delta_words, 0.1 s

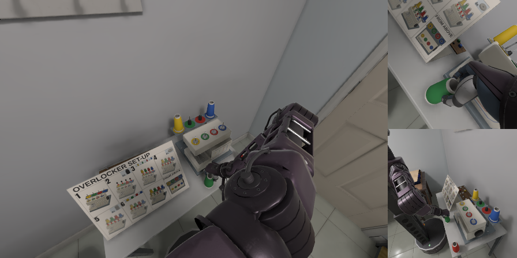R 84 662 289, 0 100 0, -77 0 63, 24, tips 13 14 104, 13 64 105, 5 37 61, -8 34 54, -18 33 49. Base. Head -45 46. Camera 753, 0 72 69, 100 0 0

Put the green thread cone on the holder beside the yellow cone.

R left 1 up 11 away 3 cw 1 close 15t501512498i501489498m500500497r500500498l501500499 B500500500 E501500
